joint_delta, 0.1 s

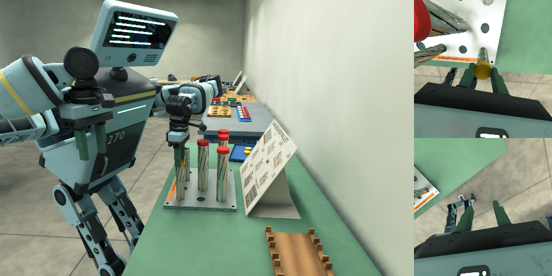R joints 137 79 -78 122 -67 115 -131, 344 -387 317, 1 0 -100, -1 -100 0, 44. L joints 128 8 -97 104 102 -82 106, 387 -36 169, 0 0 -100, 20 -98 0, 36. Torso joints 427. Base. Camera 836 -837 542, -37 88 -29, 92 40 2

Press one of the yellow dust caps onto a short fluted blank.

R500500500500500500499500 L494498495499493503500490 B500500500
